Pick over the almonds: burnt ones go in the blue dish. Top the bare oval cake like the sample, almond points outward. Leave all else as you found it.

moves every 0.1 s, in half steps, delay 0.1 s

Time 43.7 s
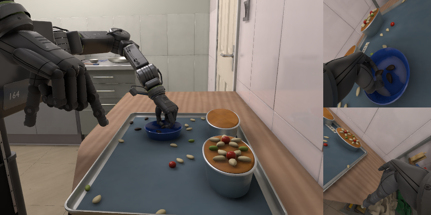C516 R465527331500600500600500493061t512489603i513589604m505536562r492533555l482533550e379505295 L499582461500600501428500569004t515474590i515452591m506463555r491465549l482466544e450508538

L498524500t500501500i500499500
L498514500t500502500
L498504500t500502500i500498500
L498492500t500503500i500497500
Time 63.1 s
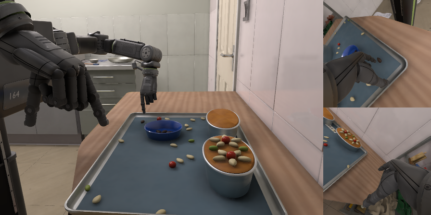C516 R465527331500600500600500493061t512489603i513589604m505536562r492533555l482533550e379504295 L482571505509594533523466591046t517496606i514410603m505465560r492468553l482468548e424510549

Lr500499501
L498498498500498500500t499495501i499503501r500499502l500499501
L497500496498494500500t500491498i499508501
L497502492496486501500t500489495i499511497
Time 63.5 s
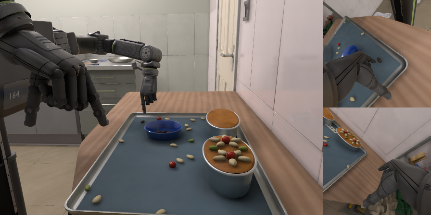C516 R465527331500600500600500493061t512489603i513589604m505536562r492533555l482533550e379504295 L482571505508594533523466591060t512509604i513411604m505463562r492467554l482467550e425510549

L494506489494472501500t500488488i500511493
L492508487492458501500t500489488i500511487
L491510483488442500500t501488491i501510489
L491510483486432499500t501489496i501510494
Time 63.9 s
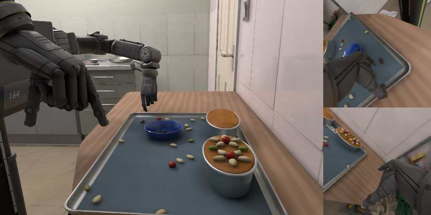C516 R465527331500600500600500493061t512489603i513589604m505536562r492533555l482533550e379504295 L481572503502595531507469595033t513492593i513429595m505463562r492467556l482467550e422511550

L491510481483424497500t501491498i501510498e454510506
L491510481483420495500t500495500i500505500e448514507
L491510481482418493500t500498500i500505500
L491510481482418491500t500501500i501504500
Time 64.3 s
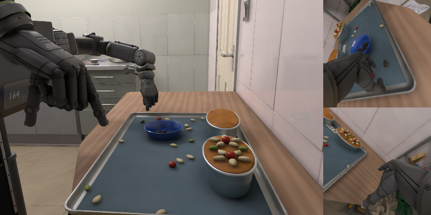C516 R465527331500600500600500493061t512489603i513589604m505536562r492533555l482533550e379504295 L480573500494597523472476593019t514482591i514438592m505463562r492467556l482467550e417512551

L491510483484416489500t500501500
L489512484486416488500t500498500
L489514484487418486500t500499500e455514500
L489516484489418486500t500497499i500504499m500500499r500499499l500500499
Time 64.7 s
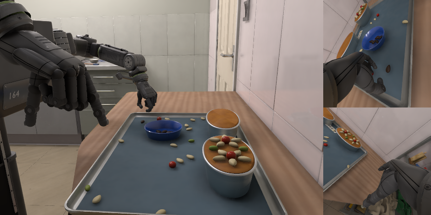C516 R465527331500600500600500493061t512489603i513589604m505536562r492533555l482533550e379504295 L478576497491599509427487567016t513481591i515442592m505463562r492467556l482467550e407513552

L489518484489424486500t501499500i500501500m500500501r500499500l501500500
L491518485491432485500t501498499i500502499m500501500
L494516491494446487500t501499500i500498500m500500501r500500501e502502500
L495512495496460491500t500499500e510494500
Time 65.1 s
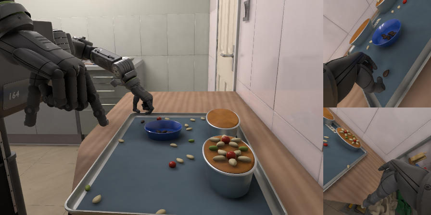C516 R465527331500600500600500493061t512489603i513589604m505536562r492533555l482533550e380504295 L477579494496600502407495536013t514480590i515444591m505464562r492466555l482467550e404515552

Le512490500
L498504500499490496500
hold
hold
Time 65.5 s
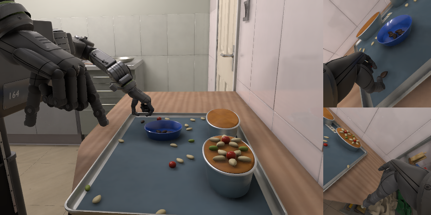C516 R465527331500600500600500493061t512489603i513589604m505536562r492533555l482533550e379504295 L477581493500600500402500519013t514478590i515442591m505463563r492466556l483467550e405514552

L498498500
hold
L498504500
L498516500
L496526501500502500500
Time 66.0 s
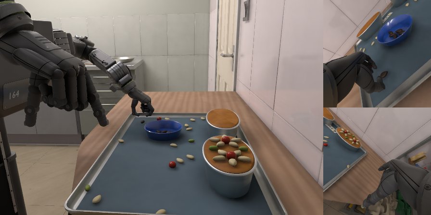C516 R465527331500600500600500493061t512489603i513589604m505536562r492533555l482533550e379504295 L477581493500600500402500519013t514478590i515442591m505463563r492466556l483467550e405514552

L496532499e522492500
L496528501500502500500t500495500i500504500e524490498
L498522498
L498512500i500504500
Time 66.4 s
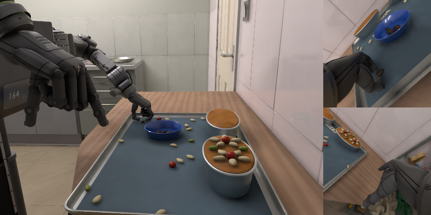C516 R465527331500600500600500493061t512489603i513589604m505536562r492533555l482533550e379505295 L477586493500600500402500520011t514477590i515444591m505463563r492466556l483467550e408513552

L498506500i500504500
Li500504500
Lt500499500i500504500
L498494500t500498500i500504500
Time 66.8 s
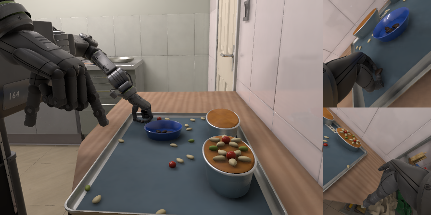C516 R465527331500600500600500493061t512489603i513589604m505536562r492533555l482533550e379504295 L477587493500600500402500521006t514474590i515448591m505463563r492466556l483467550e409513552

L498484500t500500499i500501499m500500499r500500499
L501470494t501498498i501503498m500500497r500500497l500500498
L507454482500496500500
L519446460500492500500t501496499i501504499m500500497l500500498
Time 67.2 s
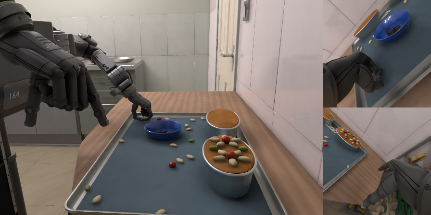C516 R465527331500600500600500493061t512489603i513589604m505536562r492533555l482533550e380504295 L477584493500600500402500520005t515474590i515450591m505463561r492466554l483467549e409513552

L534450439500488500500m500500497r500500498l500500498
L530466444r500500498l500500498
L520482464500494500500t500496499m500500497r500500498
L506494487r500500498l500500498
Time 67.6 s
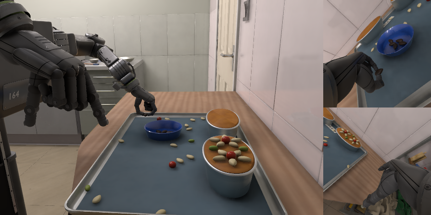C516 R466527331500600500600500493061t512489603i513589604m505536562r492533555l482533550e379504295 L482577485500600500401500515004t515473590i516450591m505463558r492466552l482467547e419512551

hold
Lm500499498r500499498l500499498
hold
L500498500
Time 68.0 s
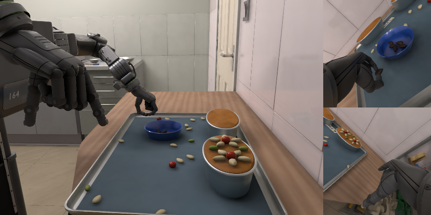C516 R465527331500600500600500493061t512489603i513589604m505536562r492533555l482533550e379505295 L482577484500600500401500514004t515473590i516450591m505463555r492466550l482466545e421512550

L503494495
L508488488500498500500
L511484474500496500500
L518484454500492500500
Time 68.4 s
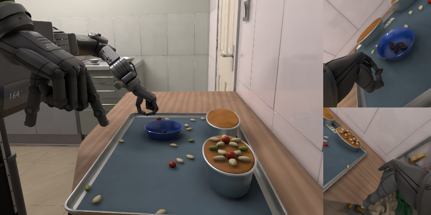C516 R465527331500600500600500493061t512489603i513589604m505536562r492533555l482533550e379505295 L483576483500600500401500514005t515473590i516450591m505462555r492465549l482466544e422512550

L526490432500488500500
L538494416500484500500
L545500402500480500500
L546502396500478498500
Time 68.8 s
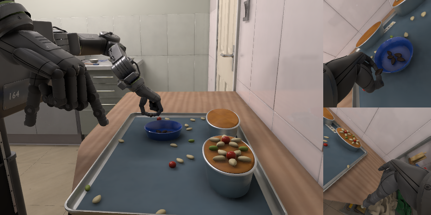C516 R465527331500600500600500493061t512489603i513589604m505536562r492533555l482533550e380504295 L488574472499600500400499507005t515473590i516450591m505462555r492465549l482466544e437511545

L543502403500480498500e627494406
L535502414500484498500e604486410
Re500498500 L527500436e574478426
L518500456500494500500e550480442
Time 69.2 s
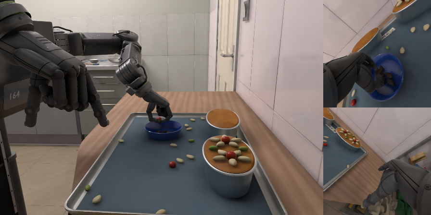C516 R466527331500600500600500493061t512489603i513589604m505536562r492533555l482533550e379504295 L496575455500600500400500496005t515473590i516450591m505462555r492465549l482466544e462509527

L510500476e527484471
hold
hold
hold
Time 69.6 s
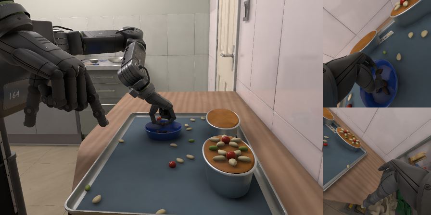C516 R465527331500600500600500493061t512489603i513589604m505536562r492533555l482533550e379504295 L497575452500600500400500494005t515473590i516450591m505462555r492465549l482466544e465507523

L498516502
L498532502
L498542500
L498542500t501497499i500503499r500499499
L498534500t500499500i500501500r500499500
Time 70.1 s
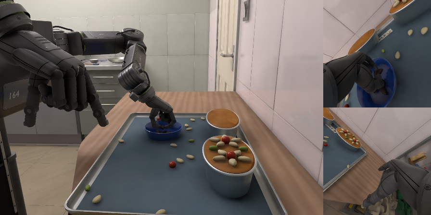C516 R465527331500600500600500493061t512489603i513589604m505536562r492533555l482533550e379504295 L497579452499600500400499494005t515473590i516450591m505462555r492465549l482466544e466509522

L496526503t500501500i500499500r500501500
Lt500501500i500499500r500501500
Lt500502500i500498500
L498490502t500503500i500497500
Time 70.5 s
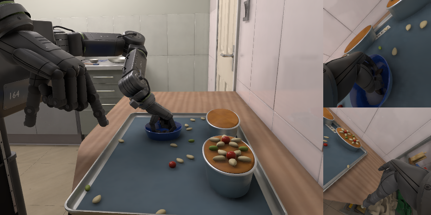C516 R465527331500600500600500493061t512489603i513589604m505536562r492533555l482533550e379504295 L497584452499600500400500494007t515474591i515449592m505462555r492466549l482466544e467512521

L500478500
L500462488500506498500t500501500i500497500m500501503r500500502l500500501e506476497
L501452469500512500500i499498500m500501504l500501503
L505452440500522500500m500500505r500499504
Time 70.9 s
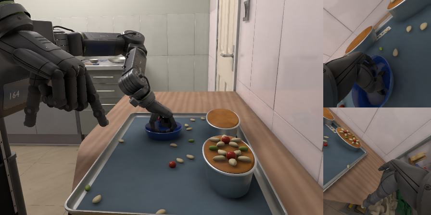C516 R465527331500600500600500493061t512489603i513589604m505536562r492533555l482533550e379504295 L497580451500600500400500496010t515477591i515446592m505463556r492466550l482466545e467509521

L511460413500530500500t500502500i499497500m500500505r500500503
L512472396500538500500t499505500i499495500r499500503l500500501
L512482388500544500500l500500501e542484427
L512490388498546500500m500500501r500500502l500500501e537488426
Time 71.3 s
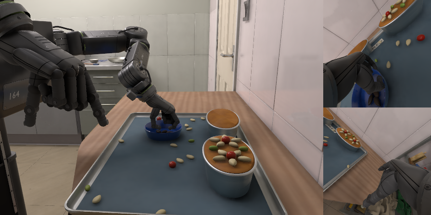C516 R465527331500600500600500493061t512489603i513589604m505536562r492533555l482533550e379504295 L499574437500600501401500513015t514479591i514441592m505463561r492466553l482467547e473506511

L510496390498546498500l500500501e534490421
L510502388498546498500l500500501
L512508388498544498500r500501501l500500501
L511518394498540500500l501500502
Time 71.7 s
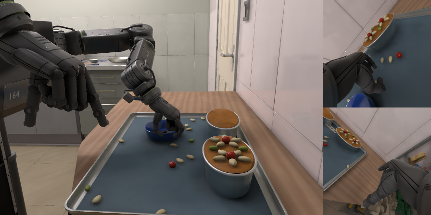C516 R465527331500600500600500493061t512489603i513589604m505536562r492533555l482533550e379504295 L501574421500600501406500535017t514481591i514440592m505463562r492466555l482467548e477505502

L510526409498532500500
L506530434498524500500
L503532461498516498500
L501522484
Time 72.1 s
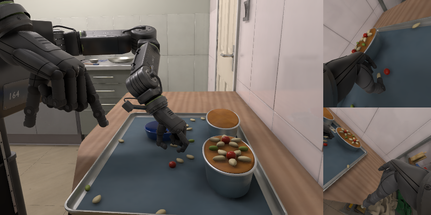C516 R465527330500600500600500493061t512489603i513589604m505536562r492533555l482533550e379504295 L503577405499600501415499552017t514481591i514440592m505463562r492467556l482467550e481507489

hold
hold
L498500502500500500500
hold
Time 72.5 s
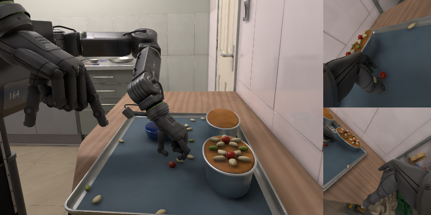C516 R465527331500600500600500493061t512489603i513589604m505536562r492533555l482533550e379504295 L503580403500600500417500556017t514481591i514440592m505463562r492467556l482467550e481510488

L498500502
L498506502
L498516502e501506494
L496526503e501510494
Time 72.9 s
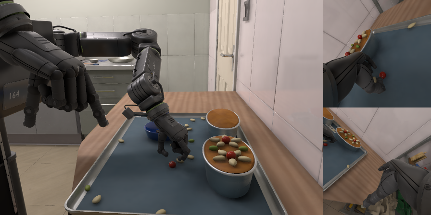C516 R465527330500600500600500493061t512489603i513589604m505536562r492533555l482533550e379504295 L503581403500600500417500556017t514481591i514440592m505463562r492467556l482467550e481510487

L496530503
L498528502t501495500i501505500
L498522502
L498514502i501505500
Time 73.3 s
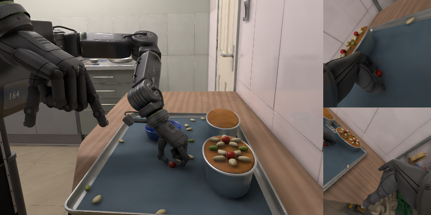C516 R465527330500600500600500493061t512489603i513589604m505536562r492533555l482533550e379504295 L503586403500600500417500556013t514478591i514443592m505463562r492467556l482467550e481512486

Li500505500
Lt500499500i500505500
Lt500501500i500501500
Lt500500499i501502499m500500499r500500499l500500499
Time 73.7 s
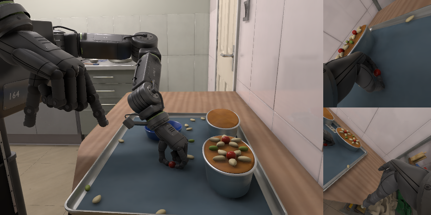C516 R465527330500600500600500493061t512489603i513589604m505536562r492533555l482533550e379504295 L503587403500600500417500556010t514477591i515447592m505463562r492467556l482467550e481513486

Lt500499498m500500497r500500498l500500498
L498494502t500496499i500504499r500500497
L498482502m500500497l500500498
L501464504m500500497r500500497l500500498
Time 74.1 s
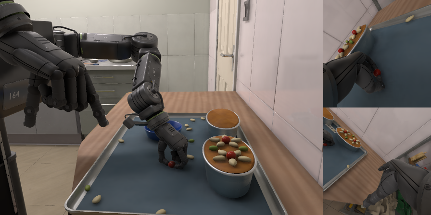C516 R465527330500600500600500493061t512489603i513589604m505536562r492533555l482533550e379504295 L503586403500600500417500556009t514477590i515448592m505463559r492467553l482467548e481513486

L506446509
L521432525m500500498r500499498l500500498
L537426544i501504498l500499498e490446545
L557430565e484450560
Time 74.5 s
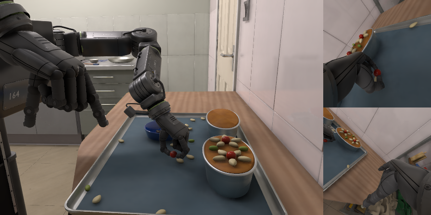C516 R465527330500600500600500493061t512489603i513589604m505536562r492533555l482533550e379504295 L505578405500600500417500556009t514476591i515448592m505463557r492466551l482467546e481509488

L572442580e481458562
L582458591e479472563
L589472596e478482559
L589480598e479490553
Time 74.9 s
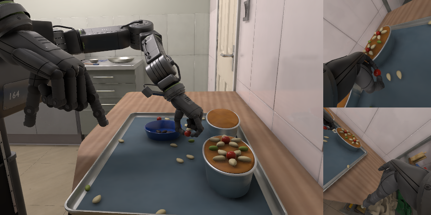C516 R465527331500600500600500493061t512489603i513589604m505536562r492533555l482533550e379504295 L517569417500600500417500556009t514476591i515448592m505463556r492466551l482466545e478502499

L589486600e482496544
L589490600e484498535
L589490600e487504529
L586492594
